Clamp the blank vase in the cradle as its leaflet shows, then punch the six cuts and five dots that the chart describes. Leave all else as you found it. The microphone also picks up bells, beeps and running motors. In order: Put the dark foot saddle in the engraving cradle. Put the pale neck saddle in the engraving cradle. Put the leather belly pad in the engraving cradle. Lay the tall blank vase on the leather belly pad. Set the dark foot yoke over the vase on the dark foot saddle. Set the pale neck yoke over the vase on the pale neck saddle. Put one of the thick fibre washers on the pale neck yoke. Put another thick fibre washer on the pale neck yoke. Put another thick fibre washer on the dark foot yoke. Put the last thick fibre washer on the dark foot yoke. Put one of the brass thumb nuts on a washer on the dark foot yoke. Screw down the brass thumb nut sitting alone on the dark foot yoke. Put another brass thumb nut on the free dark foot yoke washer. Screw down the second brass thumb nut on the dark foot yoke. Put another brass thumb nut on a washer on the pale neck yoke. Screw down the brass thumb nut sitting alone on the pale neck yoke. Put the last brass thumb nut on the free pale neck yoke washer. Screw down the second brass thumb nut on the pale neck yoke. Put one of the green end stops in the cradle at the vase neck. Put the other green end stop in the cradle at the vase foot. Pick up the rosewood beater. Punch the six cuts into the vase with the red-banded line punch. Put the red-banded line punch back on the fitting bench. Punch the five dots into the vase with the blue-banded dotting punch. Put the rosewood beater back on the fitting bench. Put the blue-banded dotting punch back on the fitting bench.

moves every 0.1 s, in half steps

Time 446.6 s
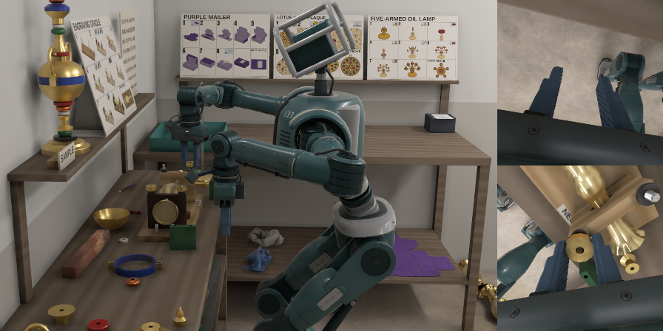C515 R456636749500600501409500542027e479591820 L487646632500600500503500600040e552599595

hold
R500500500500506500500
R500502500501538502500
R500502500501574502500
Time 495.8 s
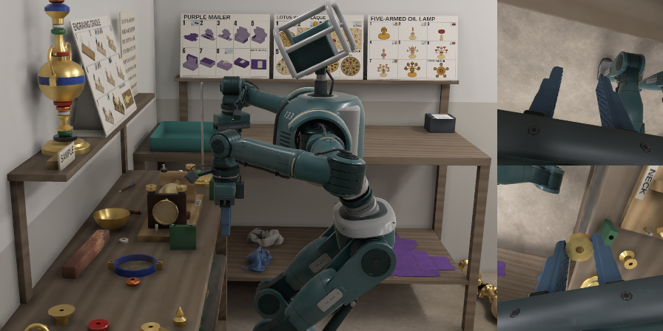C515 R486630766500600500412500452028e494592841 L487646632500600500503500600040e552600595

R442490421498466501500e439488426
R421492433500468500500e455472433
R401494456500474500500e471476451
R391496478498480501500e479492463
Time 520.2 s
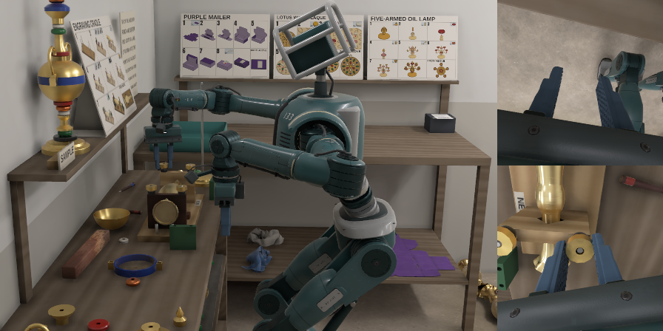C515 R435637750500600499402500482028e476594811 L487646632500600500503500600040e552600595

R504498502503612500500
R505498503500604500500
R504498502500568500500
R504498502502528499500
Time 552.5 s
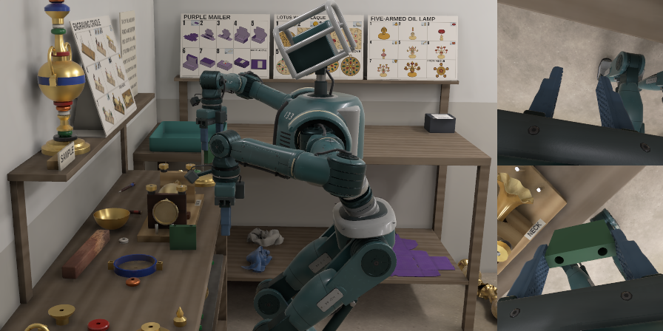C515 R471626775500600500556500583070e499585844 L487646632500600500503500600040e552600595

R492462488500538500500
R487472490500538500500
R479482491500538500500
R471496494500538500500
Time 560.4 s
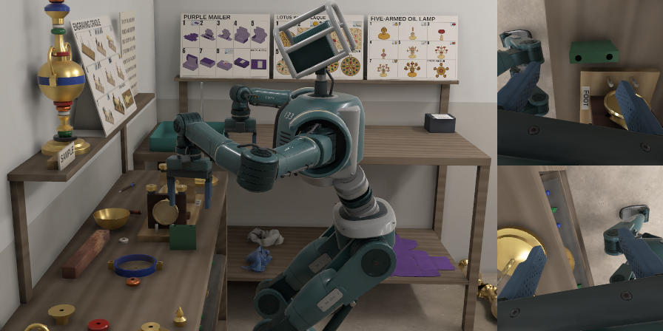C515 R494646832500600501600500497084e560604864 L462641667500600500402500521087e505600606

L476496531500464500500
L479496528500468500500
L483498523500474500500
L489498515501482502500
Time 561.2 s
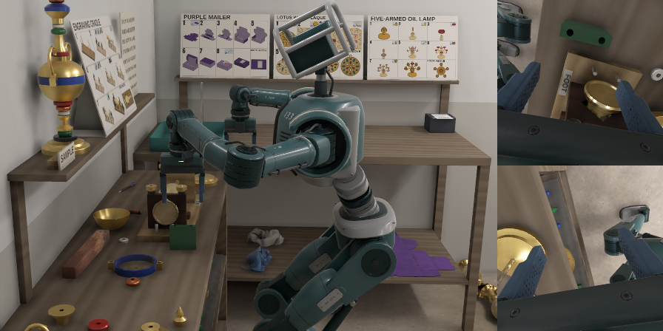C515 R493646832500600501600500497084e560604864 L457640674500600500400500496087e498600612

hold
hold
hold
R497500500
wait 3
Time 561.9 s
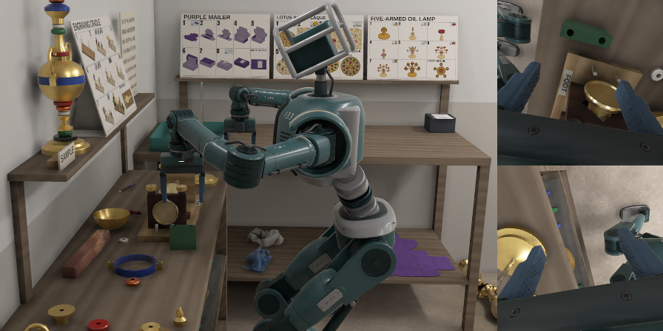C515 R493646832500600501600500497084e559604864 L457640674500600500400500496087e498600612

L500516487
L501532473498502501500
L500546463
L500552463500502500500
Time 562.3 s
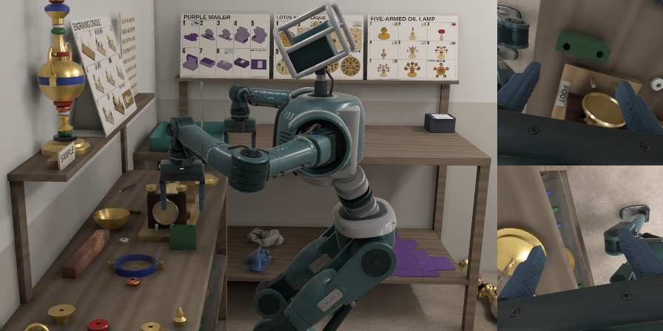C515 R493646832500600501600500497084e559604864 L457646669500600500400500496087e501602609

L501558473
L501558486
L502548496
L500532500
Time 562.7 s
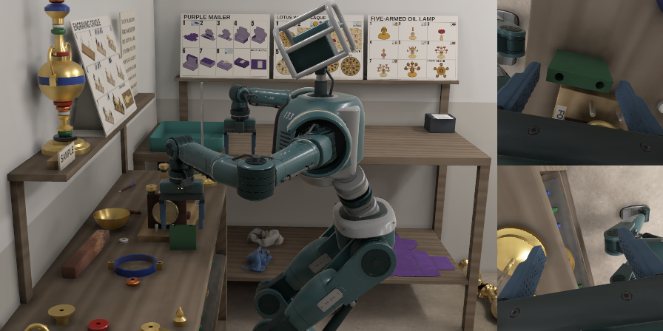C515 R493646832500600501600500497084e559604864 L457657665500600500400500497087e505606607

L500516500
L500506500
hold
L500500500500500500460
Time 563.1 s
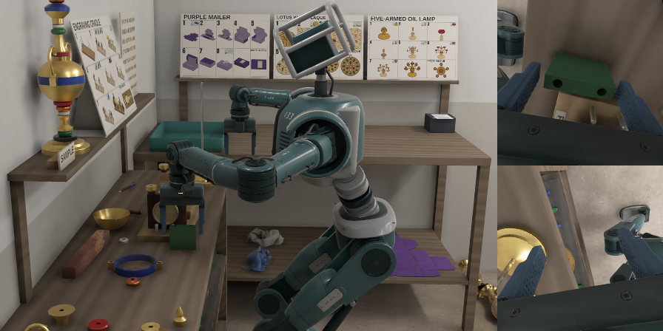C515 R493646832500600501600500497084e559604864 L457659665500600500400500497087e505606607

L500500500500500500460
L500500500500500500460
L500500500500500500460
L500500500500500500460
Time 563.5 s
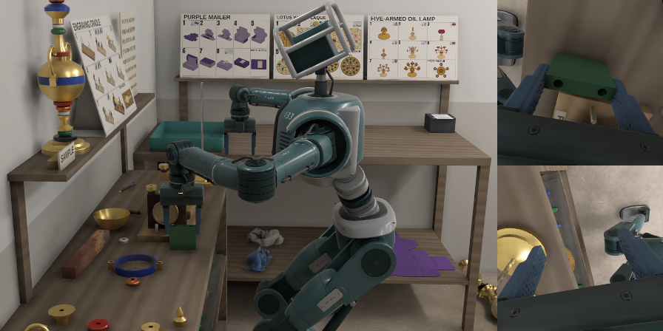C515 R493646832500600501600500497084e559604864 L457659665500600500400500497069e505606607

L500500500500500500490
L500500500500500500490
L500500500500500500490
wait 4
L498480501
L498460501
L498442501e494474502
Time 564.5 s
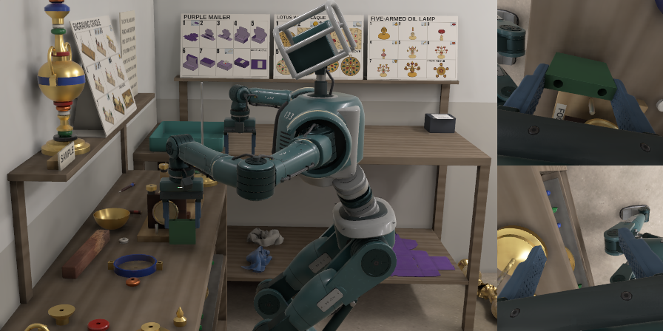C515 R493646832500600501600500497084e559604864 L457654665500600500400500497069e505605607

L498434501
L491416508500492500500
L485406516500484500500
L477412522500474500500
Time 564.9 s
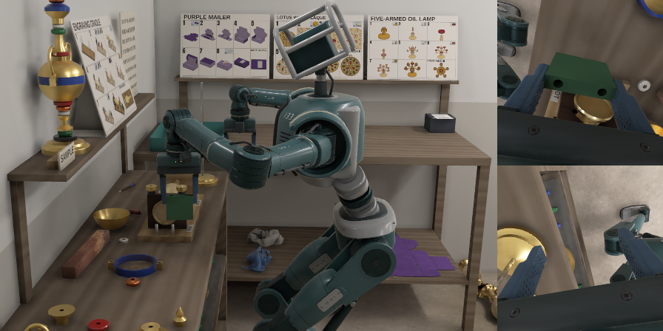C515 R493646832500600501600500497084e559604864 L455636667500600500401500490069e501599609

L477432522499466498500
L483460514500460500500
L492482507498460501500
L496492501498460501500
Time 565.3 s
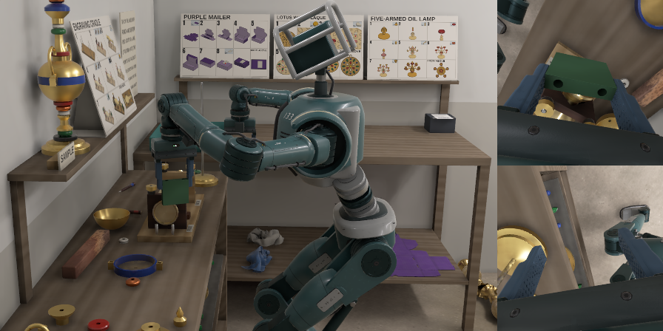C515 R493646832500600501600500497084e559604864 L452629670500600499407500462069e496596613

L497494503500460500500
L497496503500460500500
L497494503501462502500
L497494503500462500500
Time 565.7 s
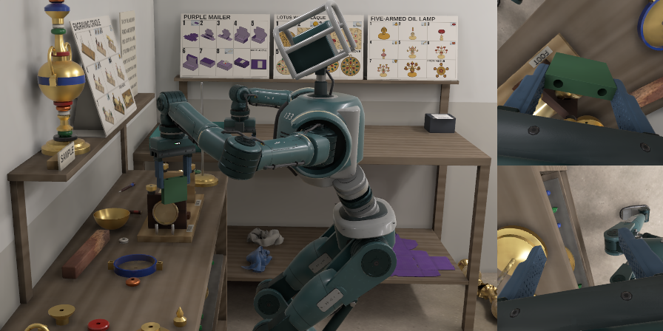C515 R493646832500600501600500497084e559604864 L451627671500600500422500438069e496595614

L498494501500460500500e502492499
L498494501500462500500
L497494503498462501500
L497494503498460501500
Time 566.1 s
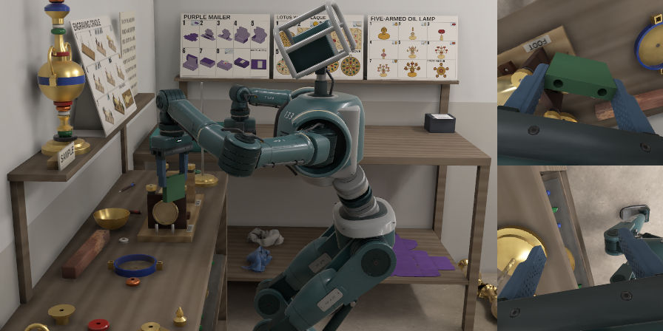C515 R493646832500600501600500497084e559603864 L451626671500600499443499418069e495593614

L497494503500460500500e501484502
L498494501501460502500e504474502
L498494501500460500500
L497494503500462500500
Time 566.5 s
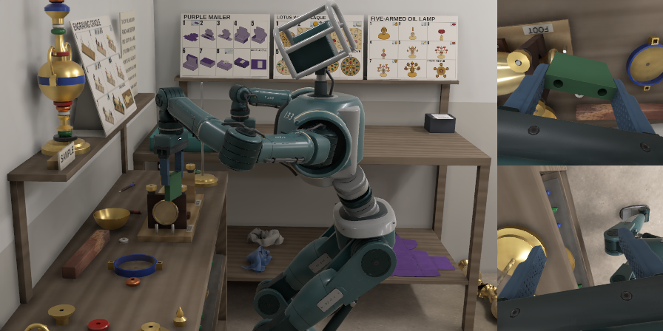C515 R493646832500600501600500497084e559604864 L450625671500600500469500405069e496590615

L497494503500464500500
L498496501500476500500
L500498500
hold
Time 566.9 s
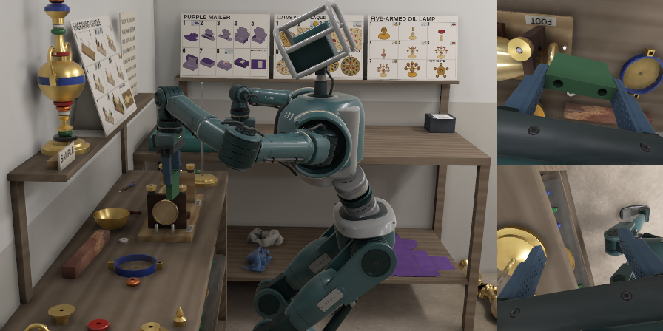C515 R493646832500600501600500497084e559604864 L450624672501600500482500402069e495590615

hold
L500498500500484503500
L498496501500468503500
L498494501501460502500
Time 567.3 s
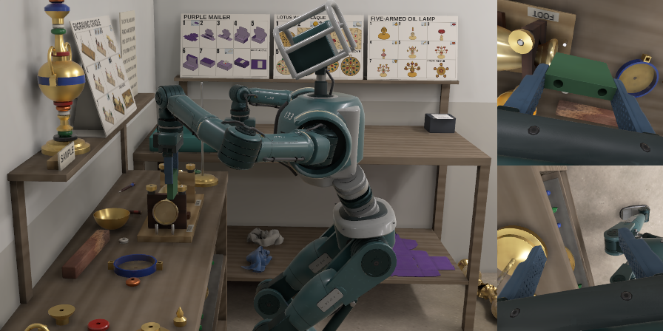C515 R493646832500600501600500497084e559604864 L450624672499600500497500400069e495589615

L498494501500460500500
L498494501500460500500
L497494503500460500500
L497494503500460500500
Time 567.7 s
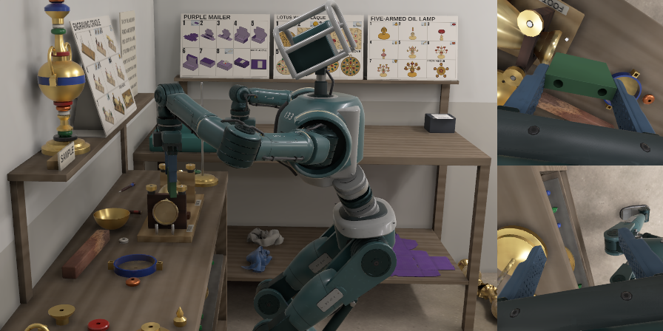C515 R493646832500600501600500497084e559604864 L449623672500600500526500403069e495589615

L497494503500462500500
L497494503500462500500e500488503
L497494503500462500500
L498494501500460500500
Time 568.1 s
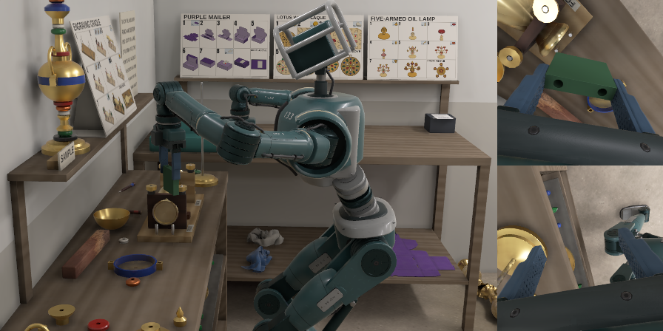C515 R493646832500600501600500497084e559604864 L449622673500600500552500414069e495587616

L498494501500460500500
L497492503500462500500
L497492503500462500500
L497494503500460500500
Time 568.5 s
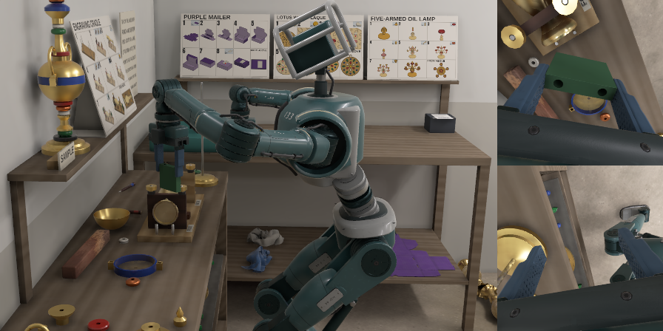C515 R493646832500600501600500497084e559604864 L448620673500600500574500432069e494586617

L498494501501460502500
L498494501501460502500
L498494501500460500500
L497494503500462500500
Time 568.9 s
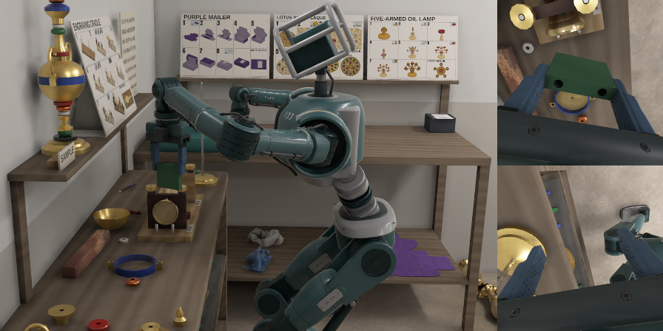C515 R493646832500600501600500497084e559604864 L448619673500600500590500457069e494585617

L497496503500462500500
L495500504500460500500
L491508508500460500500
L485522513500466500500
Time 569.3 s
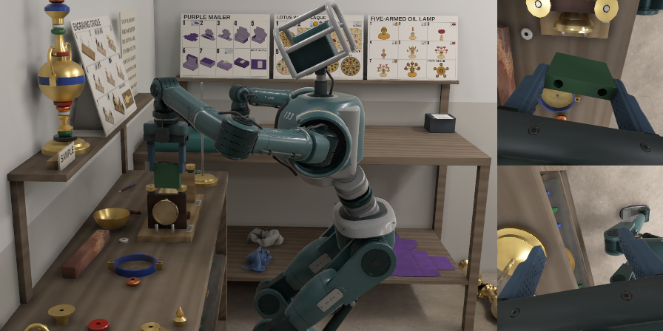C515 R493646832500600501600500497084e559604864 L446620675500600500599500484069e493584618

L480532517500472500500e488498513
L483530514498480501500e489498512
L488520510498486501500
L494512505
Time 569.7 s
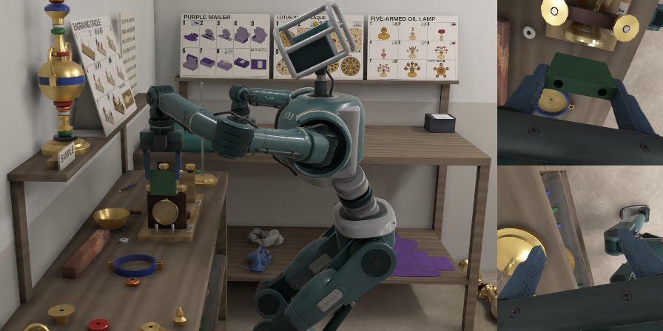C515 R493646832500600501600500497084e559604864 L443625677500600499600500497069e491585621

hold
hold
hold
L501512502502500499500
L501528504
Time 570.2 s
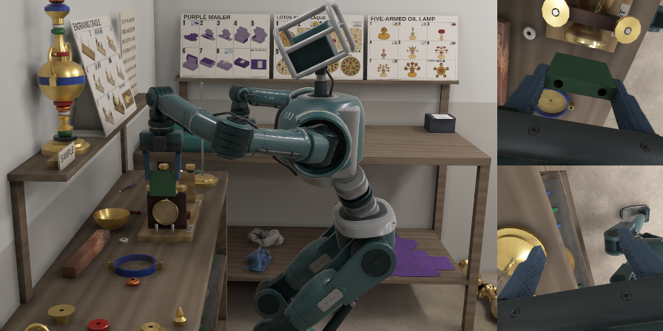C515 R493646832500600501600500497084e559604864 L443626678500600500600500497069e491585621

L501540504503502500500
L501544502
L502536499
L500524500
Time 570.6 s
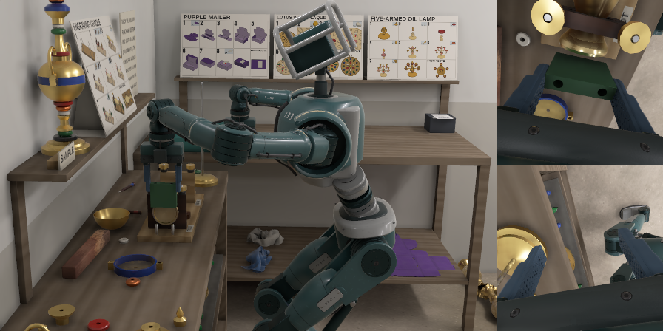C515 R493646832500600501600500497084e559604864 L443635678500600501600500497069e491589619

L500512500
hold
hold
L500500500
L500504500
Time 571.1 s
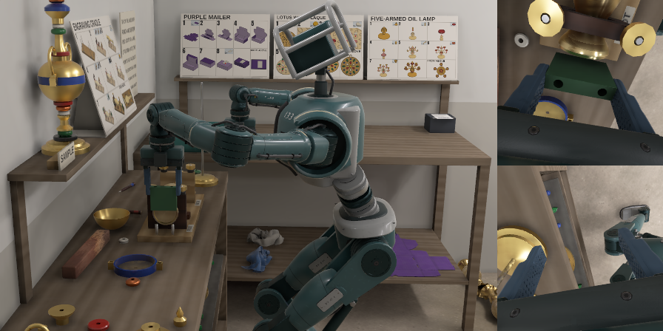C515 R493646832500600501600500497084e559604864 L443636678500600501600500497069e491590619

L500518503500498500500
L501534504
L501540504
L500536503502498499500
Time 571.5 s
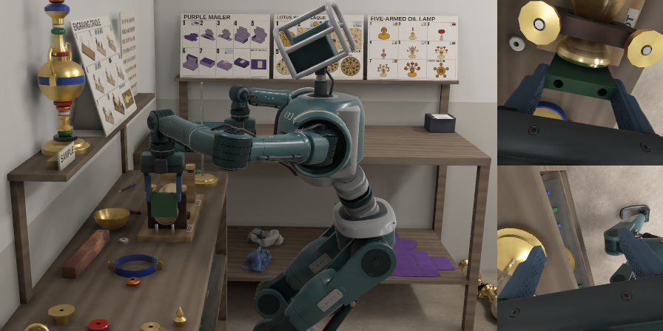C515 R493646832500600501600500497084e559604864 L444642679500600501600500497069e490592619

L498528501
L500524500
L502518499
L500514500
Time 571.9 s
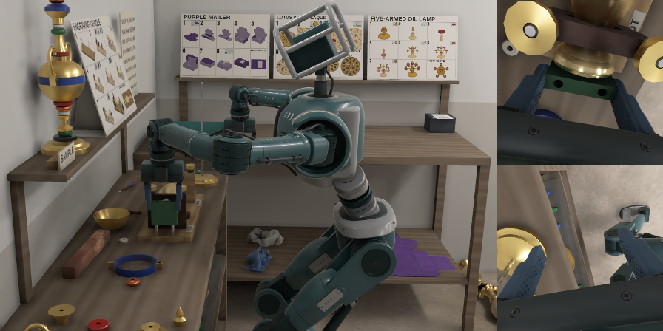C515 R493646832500600501600500497084e559604864 L444647679500600502600500498069e490594619

L500514500
L500512500
L500508500
L500502500
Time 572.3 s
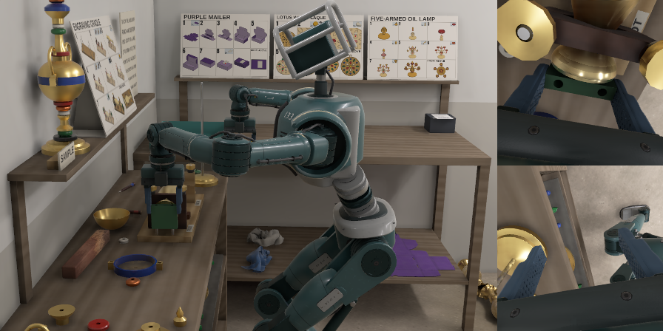C515 R493646832500600501600500497084e559604864 L444650679500600502600500498069e490595619

hold
hold
L500506500
L500514500500502500500
L500518500
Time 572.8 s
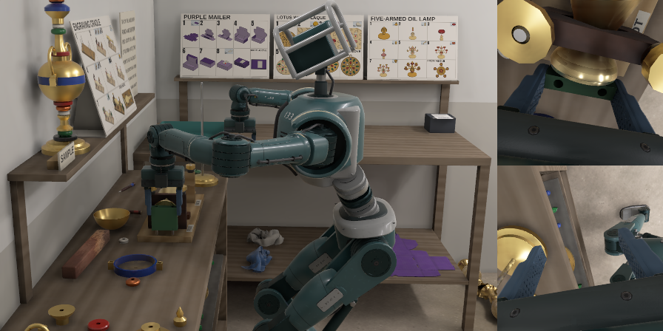C515 R493646832500600501600500497084e559604864 L444651679500600502600500498069e490596619

L500518500
L500518500498500501500
L500516500
L500510500
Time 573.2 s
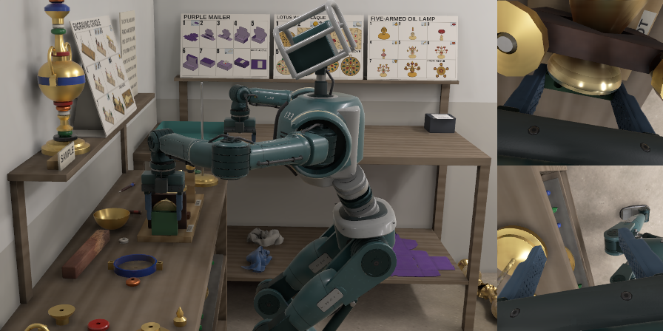C515 R493646832500600501600500497084e559604864 L443654679500600501600500497069e490597619

hold
hold
L500506500500500500514
L500500500
L500480500
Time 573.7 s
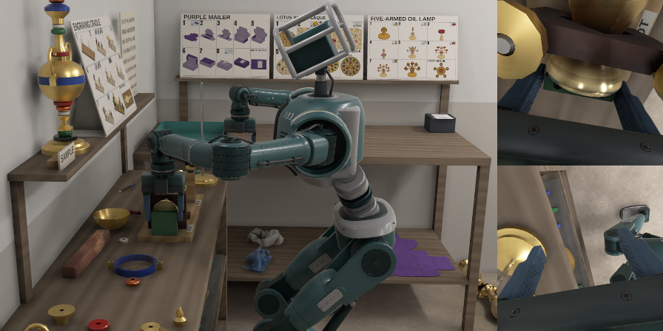C515 R493646832501600501600499497084e559604864 L443655679500600501600500497082e490597619

L500456500500502500472
L497434497500504500500
L498424494499510498500
L497448484497520497500
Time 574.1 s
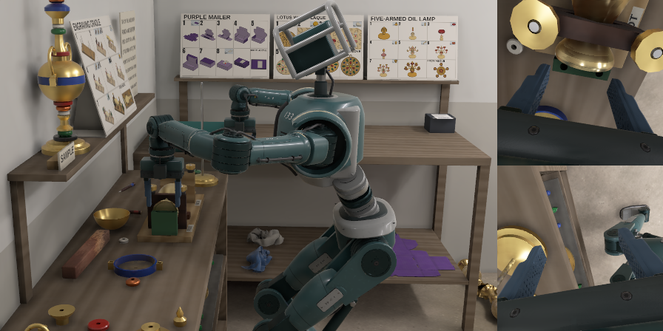C515 R493646832500600501600500497084e559604864 L443643678500600501600500494062e490593619

L496482477496532495500e503486500
L496506471496538493500
L495508470496538495500
L497508469496538495500
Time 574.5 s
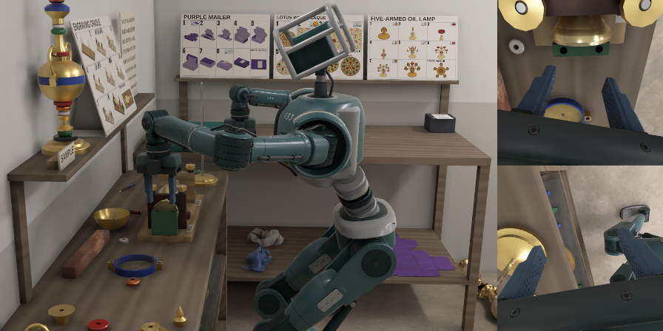C515 R493646832500600501600500497084e559604864 L442641673504600498595496469054e491591618

L495508470496538495500
L495508470495538494500
L495508470495538494500
L496506471496538495500
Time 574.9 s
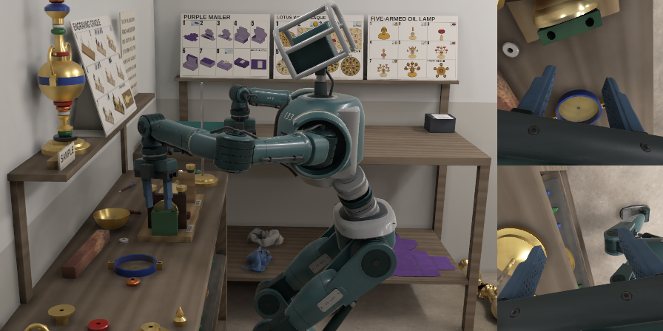C515 R493646832500600501600500497084e559604864 L442643666506600493583491444054e492593618

L495506470496538495500
L495506470496538495500
L495508470495540494500
L494508471495540494500
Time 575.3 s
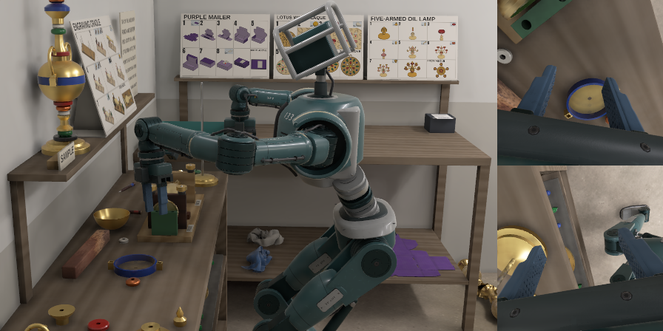C515 R493646832500600501600500497084e559604864 L441644660507599489564487424054e493593616

L494508471496538495500
L495506470496538495500
L495506470496538495500
L494508471496538495500
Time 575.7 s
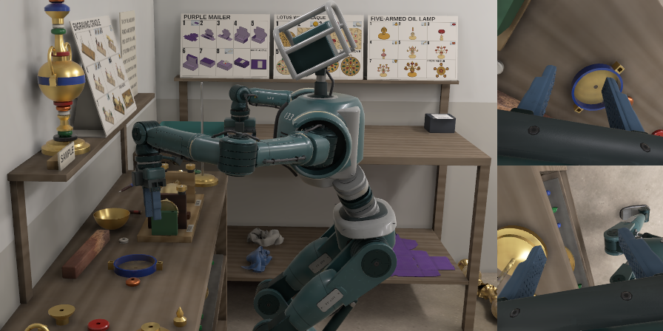C515 R493646832500600501600500497084e559604864 L439645654507598484540483410054e494594615

L495508473496536495500
L497504481497524497500
hold
hold
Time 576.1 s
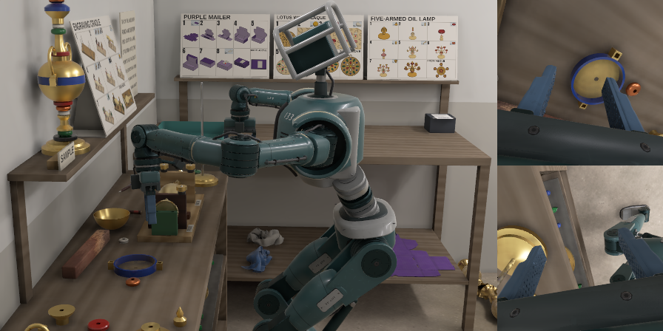C515 R493646832500600501600500497084e559604864 L439646650506598481523480405054e495594614

hold
L498502489497514500500
L495502475494530500500e509496492
L492504470494538500500e512496490
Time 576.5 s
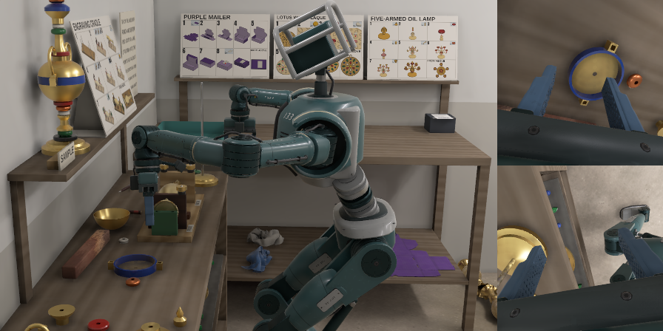C515 R493646832500600501600500497084e559604864 L438646647503597478510478403054e496594614

L492506470494538500500e512498490
L494508471494538500500e514502488
L494508471496538501500e521500485
L491506471495538504500
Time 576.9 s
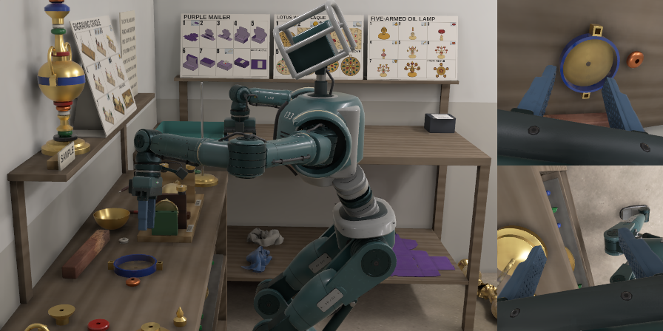C515 R493646832501600501600500497084e559604864 L436648641496597475483474405054e499594611

L491506471494538502500
L491506471494538502500
L492508472495538504500
L492508472495538504500
